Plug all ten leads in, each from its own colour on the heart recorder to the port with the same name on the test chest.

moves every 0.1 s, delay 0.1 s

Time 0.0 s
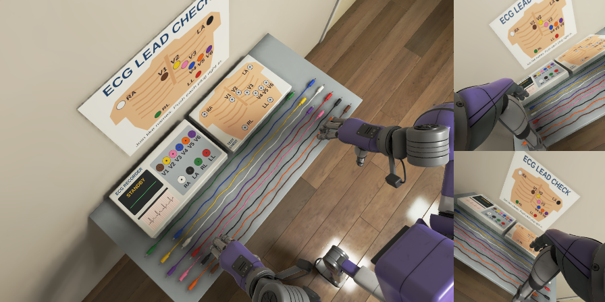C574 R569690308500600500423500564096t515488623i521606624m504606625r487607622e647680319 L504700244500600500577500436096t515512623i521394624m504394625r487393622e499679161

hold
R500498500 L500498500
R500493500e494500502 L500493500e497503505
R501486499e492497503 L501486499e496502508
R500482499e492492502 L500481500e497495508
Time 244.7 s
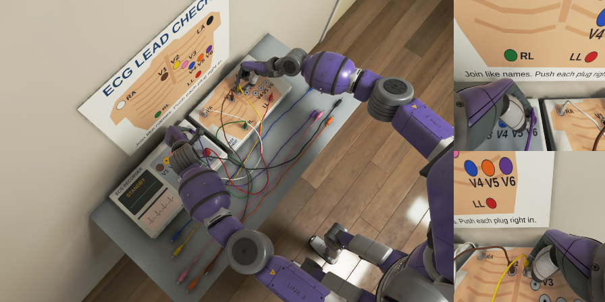C574 R508747382456581460438504578000t513536624i516557625m507545563r490544555e605691342 L466744340537583542586486452002t509466624i517443625m507455563r490457556e510687246

L500500500501500501500i500498500
L500500499504499504500t500501500
L500500498507499507500
L501500499506500507500t502500500i500499500m500501503r500501503
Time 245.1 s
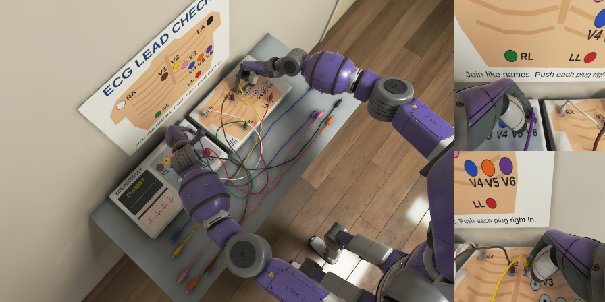C574 R508747382456581460438504578000t513536624i516557625m507545563r490544555e605691342 L466744340535583544587489452004t509468624i517441625m507455563r490457556e508688243

L502500500505500505500t504500500i499498500m500501506r500501505
Li498498500r500501505
Lt503501500m499500506r500501506
Lt502501501m499500505r500501505
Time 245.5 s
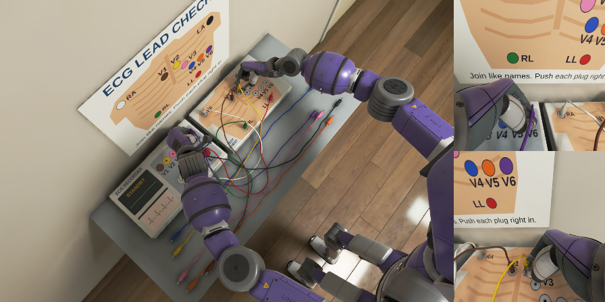C574 R508747382456581460438504578000t513536624i516557625m507545563r490544555e605691342 L466744339528582550588500452005t513468624i516439625m507456568r490458560e505689237

Lm500500505
Lm500500502
Lm500500502r500500501
Lt501496500i500502500
L500501500t501494500i501504500
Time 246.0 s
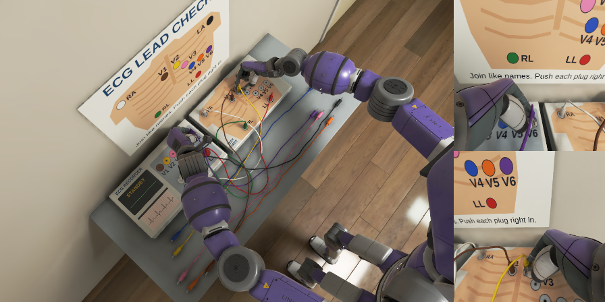C574 R508747382456581460438504578000t513536624i516557625m507545563r490544555e605691342 L466744339528582550588500452006t514469625i516439625m506456573r490459565e505689237

Lt500494500i500505500
L499501500t500499499i500505500
Lt501489496i501510496m500500499r500500499
Lt503478491i504520491m500500497r500500497
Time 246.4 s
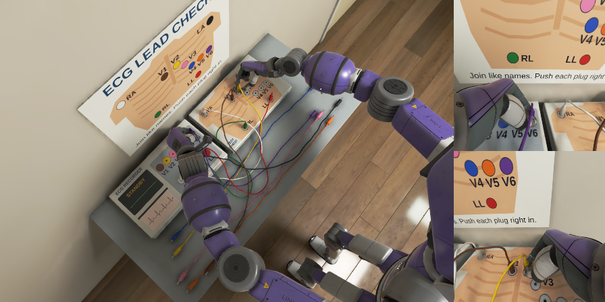C574 R508747382456581461438504578000t513536624i516557625m507545563r490544555e605691342 L466744339528582550588500452002t515465625i516441626m506456574r490459566e505689237

Lt504469486i505526486
L500500500m500500497r500500497
Lm500500497r500500497
Lm500500497
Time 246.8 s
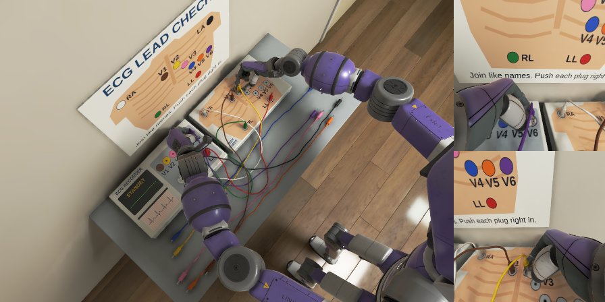C574 R508747382456581460438504578000t513536624i516557625m507545563r490544555e605691342 L466744339528582550588499452000t515463624i517443625m506456571r490459563e505689237

Li504526487m500500497r500500497
hold
Lm500500497r500499497
hold
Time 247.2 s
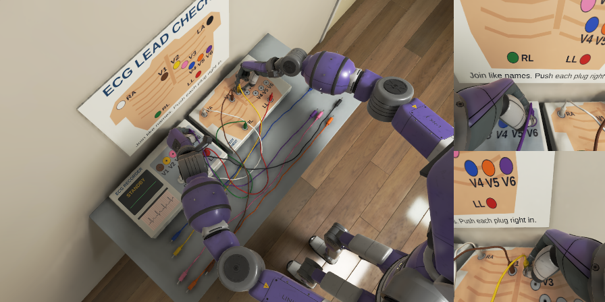C574 R508747382456581460438504578000t513536624i516557625m507545563r490544555e605691342 L466744339528582550588500452000t514463624i516443625m506456568r490459559e505689237

Rt503522491i504478490
R500504499t504527489i505474487 L500502500t505472487m500500497r500499498
Rt504527488i505473486 L500503500499500501500
R500505499t504528488i504473486 L500504500
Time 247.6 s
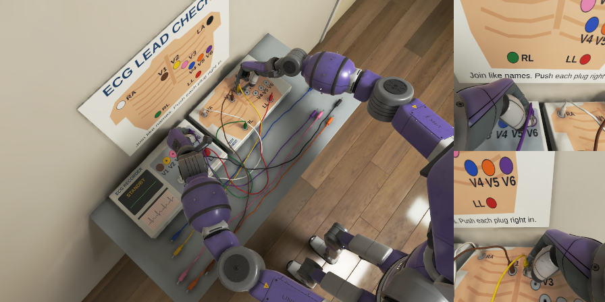C574 R508748382456581461438504578000t513537624i517556625m507545563r490544555e605691342 L466744339528582550588500452000t515463624i516443625m506456564r490458556e505689237

L500505500
R500505500 L500506500
hold
R500505500 L500506500
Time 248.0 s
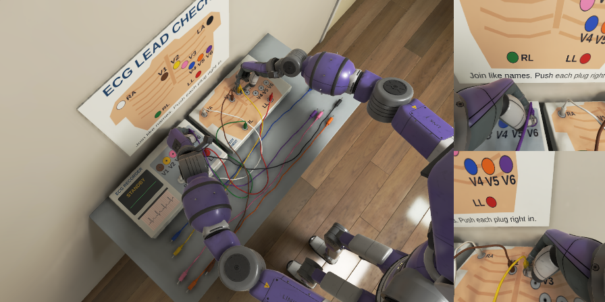C574 R508748382456581460438504578000t512537624i517556625m507545563r490544555e605692342 L466745339527582550588500452000t515463624i516443625m506456563r490458556e505689237

R500506500 L500507500
R500508500 L500509499
R500510499 L501511499
R500512499t506528487 L501512499
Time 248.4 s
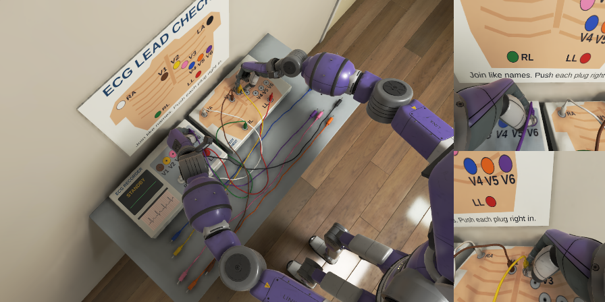C574 R508749382455580461438504578000t513537624i517556625m507545563r490544555e605692342 L466745339527582551588501452000t516463624i516443625m506456563r490458556e505690237

R501514500 L500513499
R501515499 L500514499
R500514499 L500514499
hold
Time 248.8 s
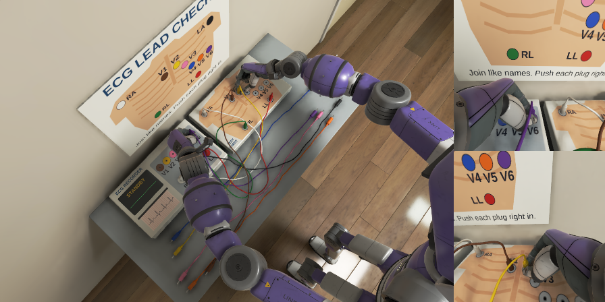C574 R508750382455580461438504578000t514537624i517556625m507545563r490544555e604693341 L466746339527582551588501452000t517463624i516443625m506456563r490458556e506691237

L500511499
hold
hold
R500504499t503520492i503480491 L500504500t501480493i503519492m500499500e498496500
R500499500t501506498i501494498 L500499500t500494498i501506498m500499500
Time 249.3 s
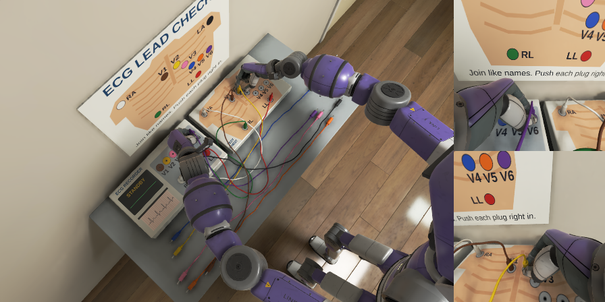C574 R508750382455580461438504578000t514537624i517557625m507545563r490544555e604693341 L466746339527582551588501452000t517463624i516442625m506456563r490458556e506691238

R500498501t501499500i501500500 L499499500t500501500i500499500m500501500
R501498501t501499500i501501500 L499499499t501501500m500501500
R504496503t501499500i501502500 L498496495t501501500i500498500
R507492506t500499500i500502500 L496493492
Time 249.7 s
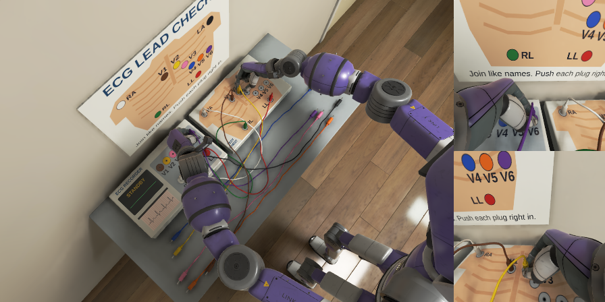C574 R509749383456581460438505578002t514535624i517559625m507545563r490544555e605692342 L466746339527582550588500452002t517466624i516441625m507456563r490458556e505689237

R510488507500500499500t500498500m500500501r500499501e510490508 L495489487499500500500
R514486507501500498500m500499505r500498505 L495486482498501501500t499502500i499499500m500500504r500501504
R518485502505499495500t501498500i499501500m500497505r500497506 L496486473495501504500i499499500r500501505
R522484497508499492500i499501500m500499507r500498507 L499487464491501507500t498502500i499499500m500500508r500501506
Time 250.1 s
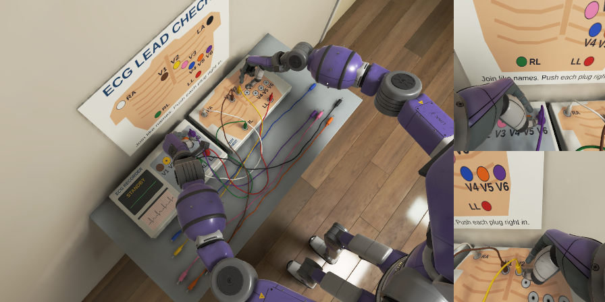C574 R514744386458582462438504578004t514533624i517560625m507544566r490542558e610689345 L463740332526584547587500451004t517467624i516439625m507456565r490458558e501687230

R525485491511499490500i499501500r500499505 L503488458488501509500r500501506
R527486487513498488500m500501504r500500504 L505490454486501510500r500501505
R527485485513498487500 L505489452485502511500m500500502e491480465
R527485485513499486500m500500502 L505490452484502511500m500500502e493479469
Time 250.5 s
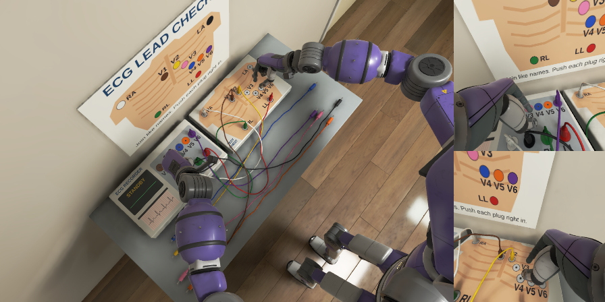C574 R526737382473594478437500577005t515532624i516562625m507543572r490540565e623679351 L464735312513594531586504450005t515468624i516439625m507456572r490460565e495680214

R527486486513499487500m500500502r500500501 L505490453484502510500
R527487487514498487500e516484502 L505492452484501510500m500500502
R527489486514498486500 L505492451484501511500
R526494486513499486500 L505497453485502511500
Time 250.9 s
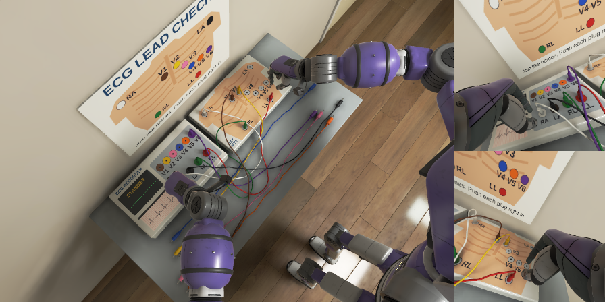C574 R538731377492600499435496576005t515532624i516562625m507543574r490540566e632671353 L465731291497600509585507447005t515468624i516439625m507457574r490460566e493672200

R527502486513499486500 L505505453484502511500
R527507486514498486500 L505508453484501511500
R526511486514498486500 L505511453484501511500
R527514485514499486500e497502500 L505514451484502511500
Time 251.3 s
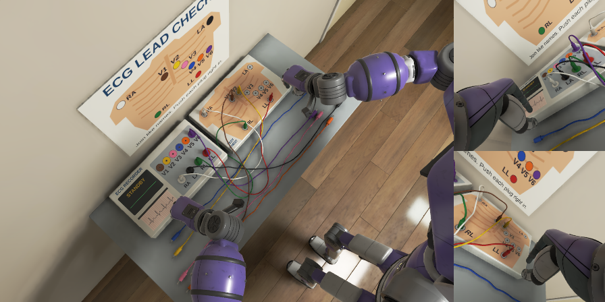C574 R551732371511597520432493573005t515532624i516562625m507543574r490540566e636669353 L467732269479597486582509444005t515468624i516439625m507457574r490460566e494670188

R527514486513499486500e496502500 L505514452485502511500
R528514486514499486500e494505500 L505514451484501511500
R528514486514499486500 L505513452485501511500e506501482
R527514486513499486500 L504514452485501511500e507503482
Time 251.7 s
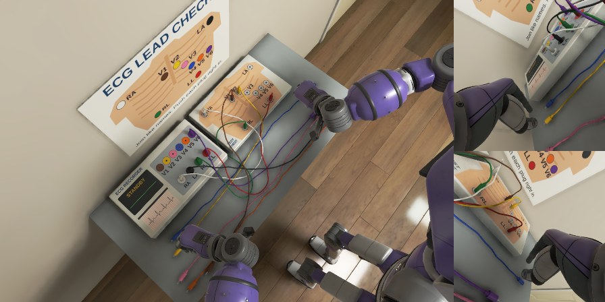C574 R564738366529587540430491571005t515532624i516562625m507543574r490540566e635670353 L469738246463586466579510439005t515468624i516439625m507457574r490460566e497672178

R527514486514499486500 L504514453485501511500
R525516487514499486500 L505516456485501511500
R518518490512499487500 L503517467486501511500
R512519494511499489500 L502518478487501509500
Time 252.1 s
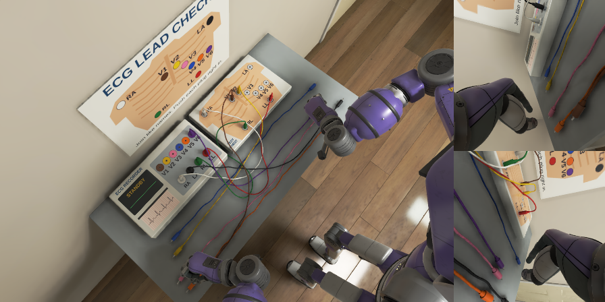C574 R576743361544569557427491567005t515532624i516562625m507543574r490540566e631675352 L470744226449569449576509436005t515468624i516439625m507457574r490460566e500674170

R506515497508499492500 L502515490491500506500
R502510498505500495500 L501511498495500504500
L501506500497500502500
R500502500 L500502500
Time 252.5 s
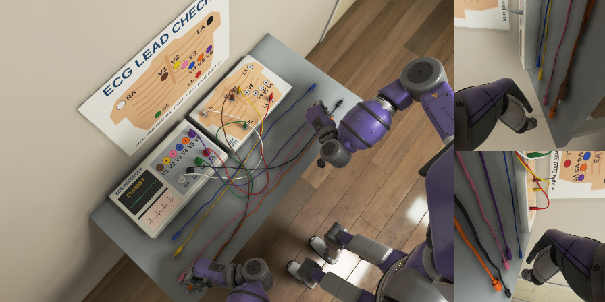C574 R579748360550558565425492566005t515532624i516562625m507543574r490540566e624681351 L470749222442558442575509434005t515468624i516439625m507457574r490460566e499678173

R500501500 L500500500
hold
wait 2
R501504500 L500504500
R501508500500499499500 L499508499
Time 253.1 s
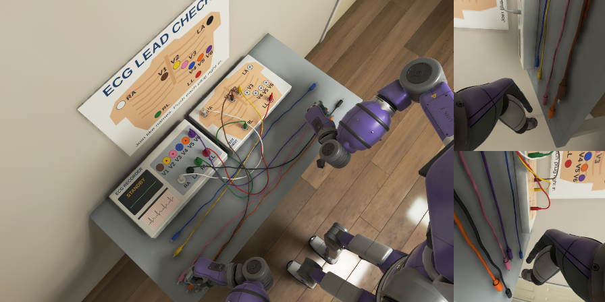C574 R578749360550558564425492566005t515532624i516562625m507543574r490540566e624682351 L470749222443558442575508434005t515468624i516439625m507457574r490460566e499679174

R501513500e495504498 L499513499e498503507
R501516499 L499516500
R500517499500499500500 L499516501
R500515500 L499515499
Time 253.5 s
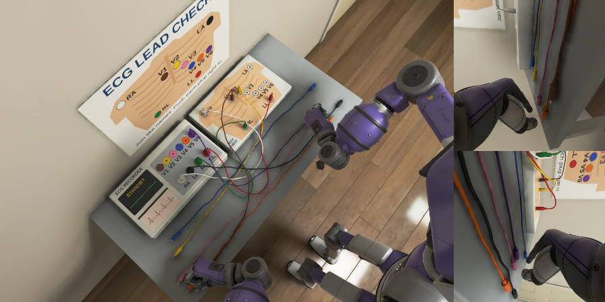C574 R579754360550557565425492565005t515532624i516562625m507543574r490540566e622684350 L470754221443558442575508434005t515468624i516439625m507457574r490460566e499681177

R500512500 L499512500
R500510500 L500510500
R499508501 L500507500
R499505501 L500505500
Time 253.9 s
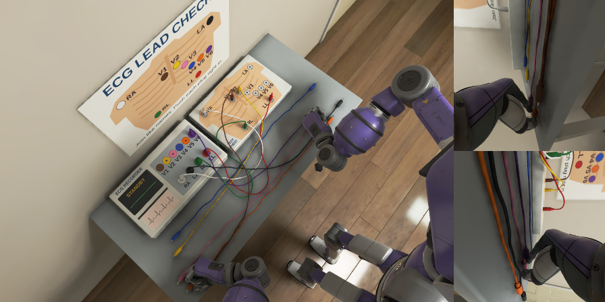C574 R579760360550557565424492565005t515532624i516561625m507543574r490540566e621687349 L470760221443558442575508434005t515468624i516439625m507457574r490460566e499683179

hold
R500503500 L500502500
Ri500502501
Lt503501500
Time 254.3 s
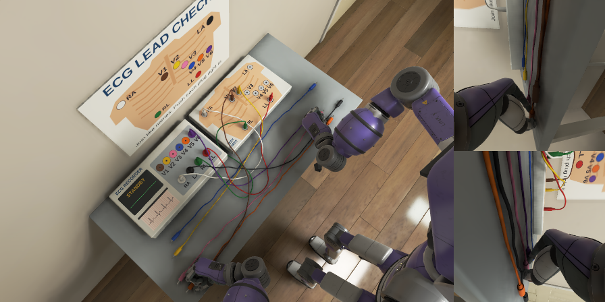C574 R579760360549557566424492565005t515532624i516560625m507543574r490540566e621688348 L470761221443558442575508434005t513468624i516439625m507457574r490460566e499684179

Rt500500501 Lt504501501
R500502500i500502500
R500499500
R499496499t501499500 Lt505501501
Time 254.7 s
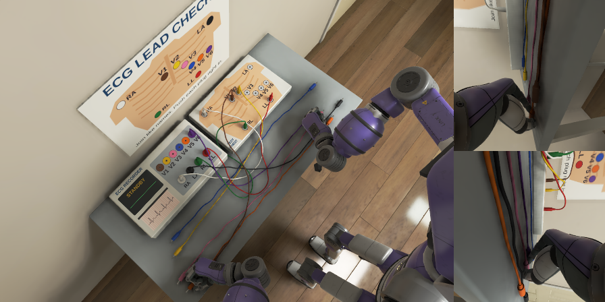C574 R579760360549557566424491564005t514532624i515561626m507543574r490540566e621688348 L470761221443558442575508434005t513468624i516439625m507457574r490460566e499684179

R498494498i500502500
R498495496500500499500i499500500 Lt506501500
R499499498i500499500 Lt506501500
R501503501
